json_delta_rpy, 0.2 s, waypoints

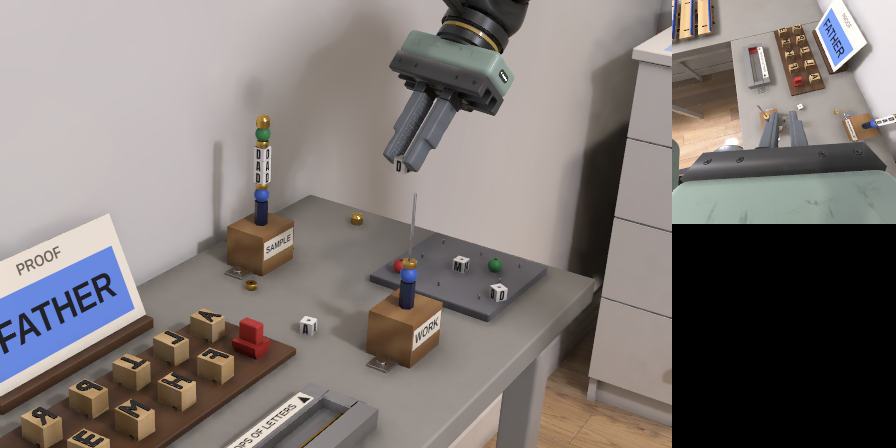R 503 126 189, 11 66 -74, 99 -16 1, 14. Camera 11 1036 572, 48 -77 -41, -84 -55 5

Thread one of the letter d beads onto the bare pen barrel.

{"arm": {"position": {"x": -28.1, "y": 17.0, "z": 9.0}, "rotation": {"roll": 0.0, "pitch": 0.5, "yaw": 7.0}, "grip": 0.10}}
